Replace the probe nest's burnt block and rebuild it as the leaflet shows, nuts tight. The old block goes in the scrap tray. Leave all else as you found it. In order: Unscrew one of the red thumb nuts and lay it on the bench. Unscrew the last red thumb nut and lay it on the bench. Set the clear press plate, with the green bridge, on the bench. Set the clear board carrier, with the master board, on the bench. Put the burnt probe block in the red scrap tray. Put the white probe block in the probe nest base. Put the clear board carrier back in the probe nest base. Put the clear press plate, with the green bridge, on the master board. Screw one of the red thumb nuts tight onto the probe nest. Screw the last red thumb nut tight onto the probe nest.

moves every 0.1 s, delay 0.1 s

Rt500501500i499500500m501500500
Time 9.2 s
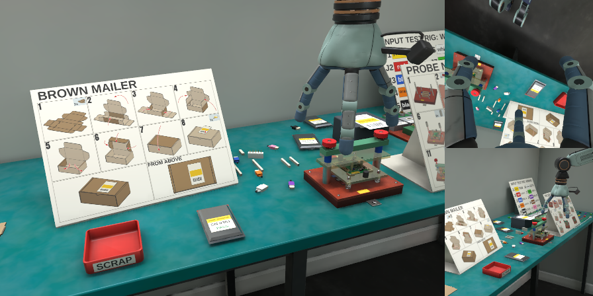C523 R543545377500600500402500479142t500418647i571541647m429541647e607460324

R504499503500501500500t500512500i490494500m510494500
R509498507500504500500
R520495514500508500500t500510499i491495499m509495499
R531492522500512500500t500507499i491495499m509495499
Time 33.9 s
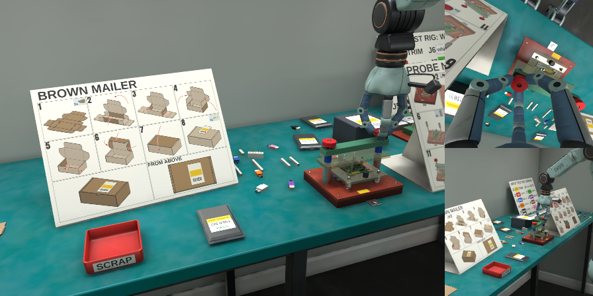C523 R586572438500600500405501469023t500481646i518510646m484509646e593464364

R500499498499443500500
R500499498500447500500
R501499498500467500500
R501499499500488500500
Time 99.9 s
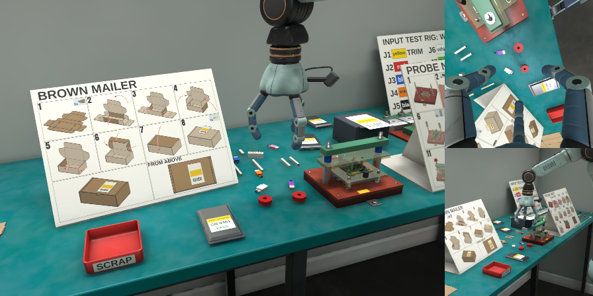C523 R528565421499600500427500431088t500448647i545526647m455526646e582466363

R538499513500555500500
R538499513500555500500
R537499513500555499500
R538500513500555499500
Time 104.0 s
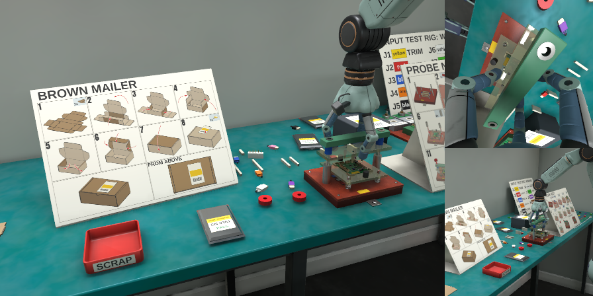C523 R569579435500600500472500596057t500459647i530519646m471519646e589466368

R499466501t500516496i493488497m507488496
R498473502i496489498m504489498
R495482506t500514497i497490499m502490499
R492489512i498491499m501491499
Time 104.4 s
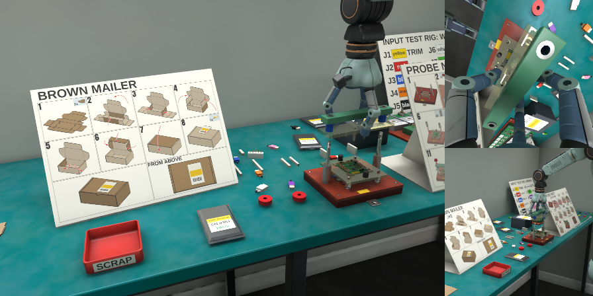C523 R568566436500600500472500596056t500459647i529518646m472518645e591464362

R487498517t500513497i492494497m507494497
R482506523t500512498i494495498m506495498
R477512526t500511498i495496498m505496498
R473516527t500510498i498495499m502495499
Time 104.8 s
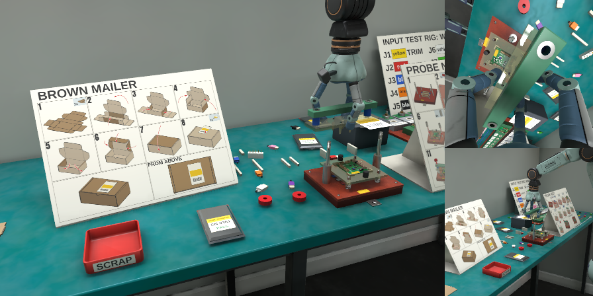C523 R562566444500600500472500596055t500460647i528519646m473519646e588467368

R468519523t500508498i500496499m500495499
R464520517t500507499i502496500m499496500
R461520511t500506499m498496500
R461519505t500508498i499494499m502494499
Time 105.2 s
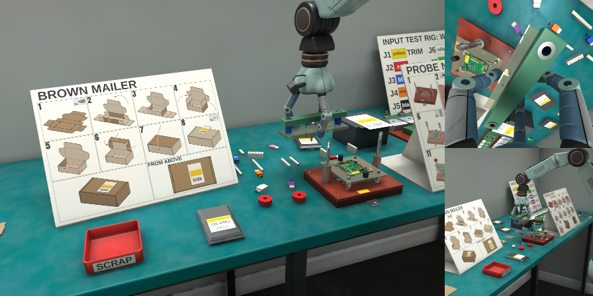C523 R547574453501600500472501596057t500460647i529519646m472520646e581474381

R464521502t500509498i497494499
R472523500t500510498m503494499
R481526500i497494499m503493499
R490527500i498494499m502494499
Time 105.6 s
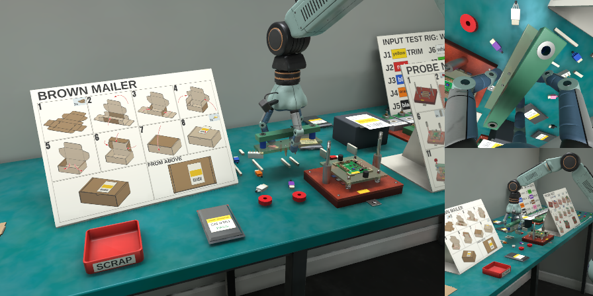C523 R533584454501600500472500596056t500459647i528519646m472519646e573481387

R496525500t500509498i499495499m501494499
R499520500t500508498i500496499m500495499
R500514500t500507499i501496500m499496500
R500508500
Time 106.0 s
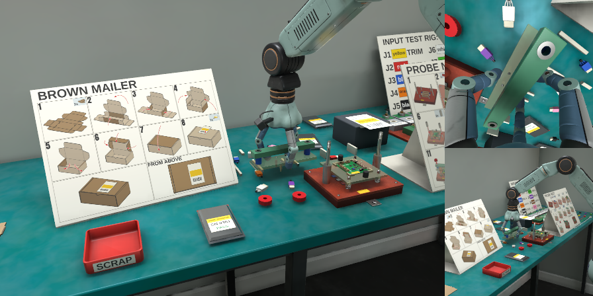C523 R531594454500600500472500596056t500459647i528519646m472519646e569486391

R500504499t500511498i497493499m503493499
Ri496492498m504492498
Rt500510498i498494499m503493499
Rt500508498i500495499m500495499
Rt500507499i502497500m498496500
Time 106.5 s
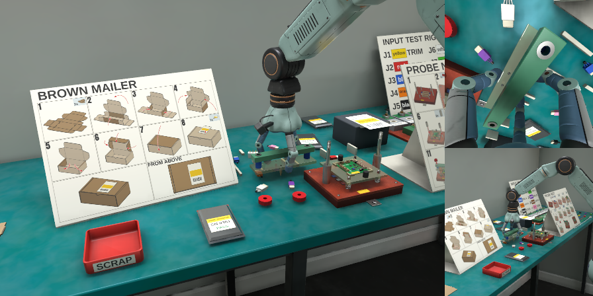C523 R531596454500600500472500596056t500459647i528519646m472519646e569486392

R500500500t500506499i504498500m497497500
R500502501t500507499i502496500m499496500
R500503501t500510498i499494499m501494499
R500504500t500512497i495492498m504492498
R500503499i494494498m506494498
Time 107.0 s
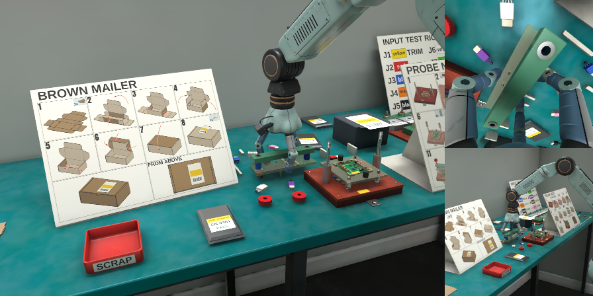C523 R531597454500600500472500596057t500459647i529519646m472519646e569487392

R500503500t500511497i495495498m504495498
R500503500t500510498i497495499
R500499500m503495499
Rt500511498i497494499m504494499
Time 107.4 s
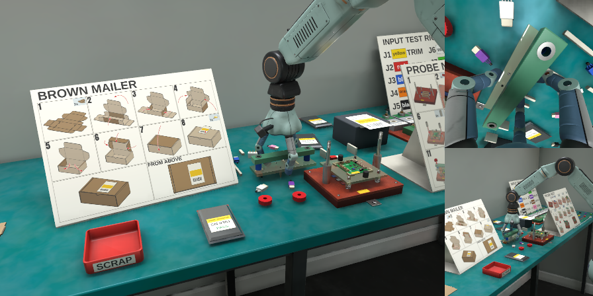C523 R531598454500600500472500596055t500460647i528519645m473519645e569487392

Ri496494499
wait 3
Rt500509499i497494499m503494499
Rt500504499i499498499m501498499
R500499500t500499500i501500500m499500500
R500497500t500497500i503501500m498501500
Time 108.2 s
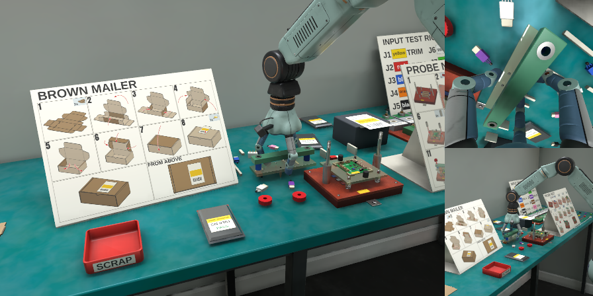C523 R531598454500600500472500596056t500459647i528519646m473519646e569487392

R500492500t500496500i504502500m496502500
R500485500t500487499i516508500m483508500
R500474500t500476499i526513500m473513500
R501466500t500472500i530515501m470515501
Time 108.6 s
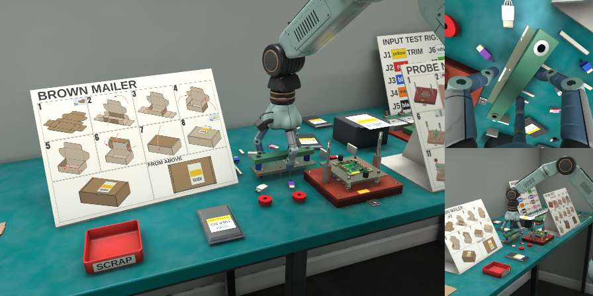C523 R531593454500600500472500596077t500449647i537524646m463524646e569486391

R505466501t500482500i521510500
R512471502m489505500
R523477503
R533483503
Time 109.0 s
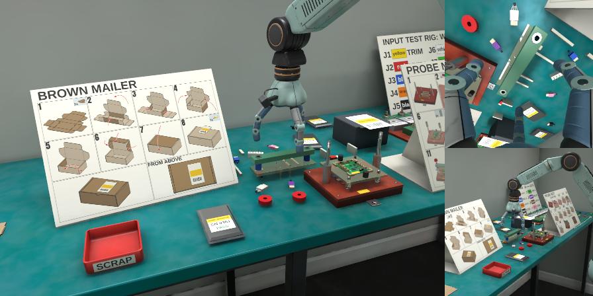C523 R535579455500600500472500596129t500427647i562536647m438537647e573481386

R539485494
R542485484
R541483473
R539484467
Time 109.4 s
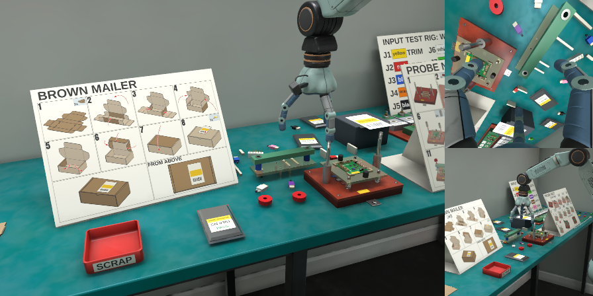C523 R552572450499600500472499596130t500427647i563536647m437537647e581474380

R535486465
R530490468
R521499477
R513511485
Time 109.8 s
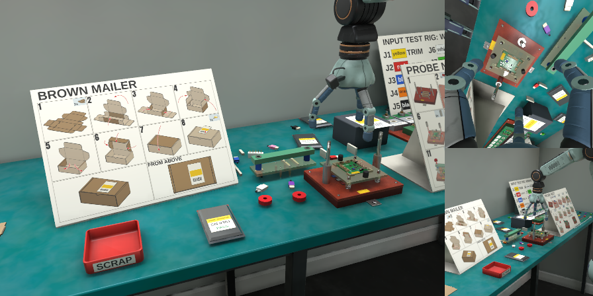C523 R567567436499600501472499596130t500427647i563536647m437537647e590465364

R506526493
R502536498
R500542500
R500542500
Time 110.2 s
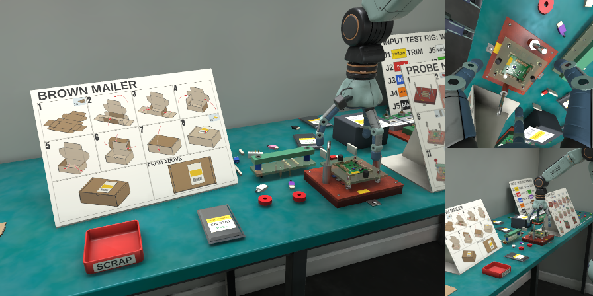C523 R569579434500600500472500596130t500427647i563536647m437537647e590465365

R500532500
R500520500
R500512500
R500507499
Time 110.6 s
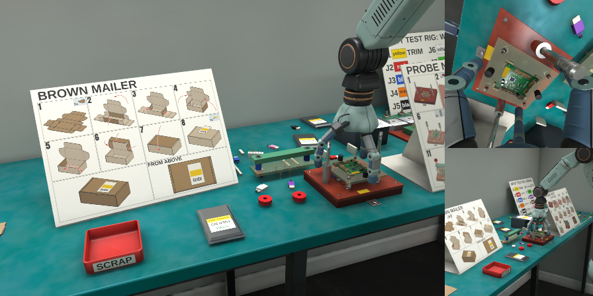C523 R569592434500600500472500596130t500427647i563536647m437537647e587469373

hold
R500500500
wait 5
Rt500506500i496497500m503498500
hold
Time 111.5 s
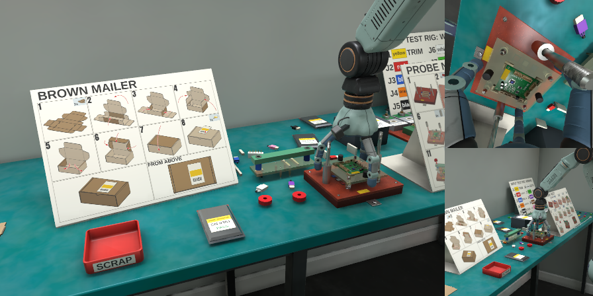C523 R569593434500600500472500596129t500427647i563536647m437536647e587470374

Ri496497500m503498500
Rt500502500i495497500m503498500
Rm503498500
Rt500498500i498499500m501500500
Rt500503501i493497501m506497501
Rt500508502i486493502m513493502
Rt500511502i483491502m516491502
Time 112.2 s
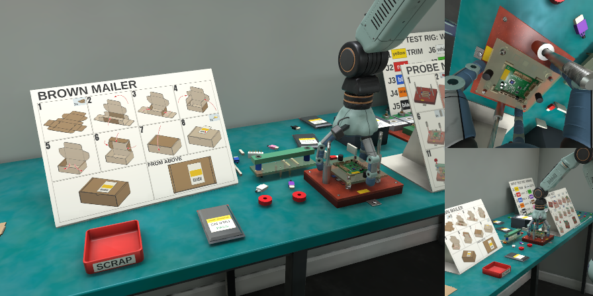C523 R569593434500600500472500596120t500431647i558533646m440534647e587470374

Rt500510501
Ri484492501
Rm516493502
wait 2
R500495500
R500487500
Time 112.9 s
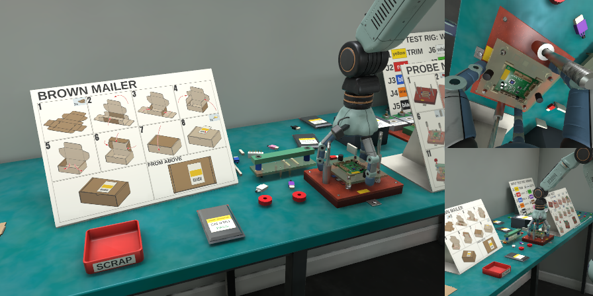C523 R569593434500600500472500596116t500434647i556531647m441532647e587469374

R500474500
R500463500
R500456500m516494501
R500455501
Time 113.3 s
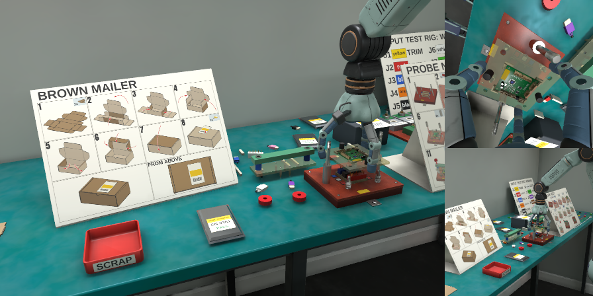C523 R569582434500600500472500596116t500434647i556531647m441532647e589466368

R501463504
R502475508499502500500
R502487514499513500500
R503498521500525500500
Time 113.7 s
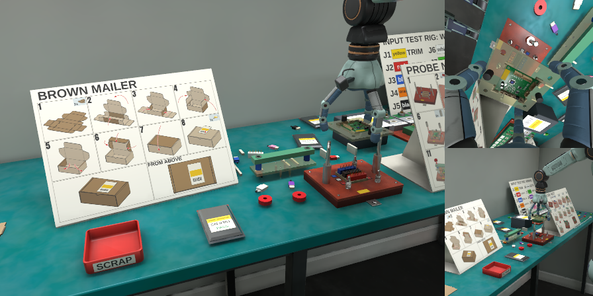C523 R569567435500600500473500596116t500434647i556531647m442533647e591464361

R505509531500537500500
R506516540500545500500
R507520547500550500500i483494501m516494501
R508522548500551500500
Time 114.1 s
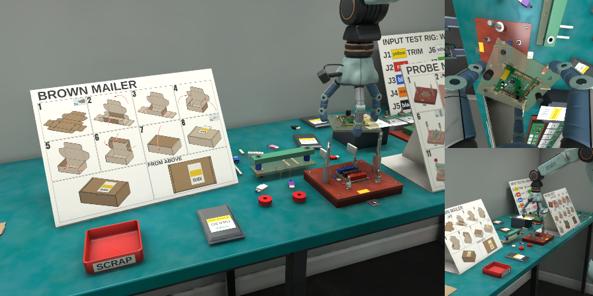C523 R571569448500600499524501597116t500434647i556531647m442533647e589468372

R508522547501551500500
R507521543501548500500
R505519533501540500500
R503519524501530499500
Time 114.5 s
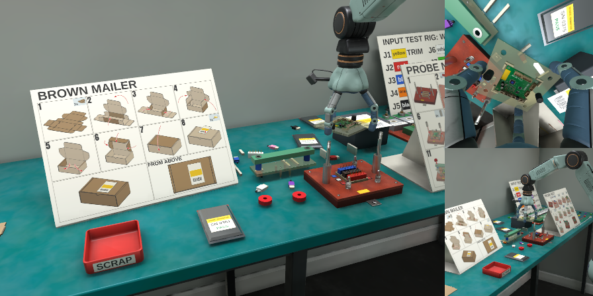C523 R574578468499600499584501554116t500434647i556532647m441533647e587480390

R502523516501517499500
R502528511
R501526506
R500521502m518494502
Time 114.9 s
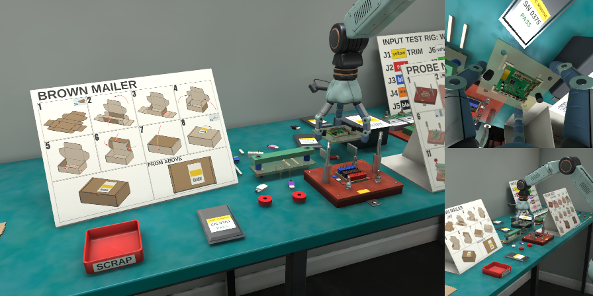C523 R576588476500600499596500528116t500434647i556532647m441533647e587488399

R499514499
R500507499
R500503500
R500501500
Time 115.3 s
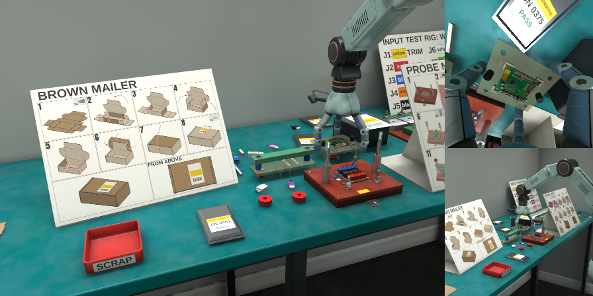C523 R576595476500600500596500528116t500434647i556532647m441533647e586490401

hold
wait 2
R500501500
R500503501
R500505501
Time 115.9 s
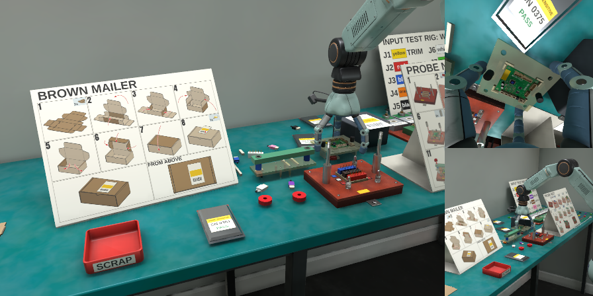C523 R576596476500600500596500528116t500434647i556532647m441533648e586490402

R500504500
R500504499
R500504500
R500500500
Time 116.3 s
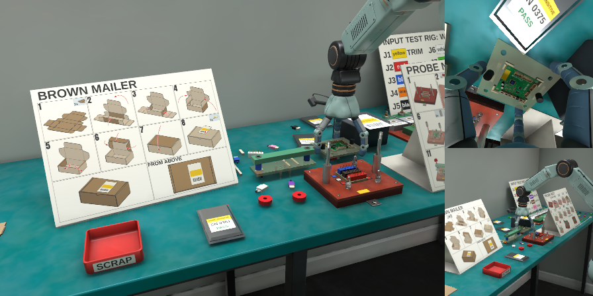C523 R576597476500600500596500528116t500434647i556532647m442534647e586491402

hold
Rm518495501
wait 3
R500500500t500508501i483494501m517494501
Rt500504501i492497501m508497501
R500499500t500499500i501500500m499500500
Rt500497500i502501500m498501500
R500497500t500496500i503502500m496502500
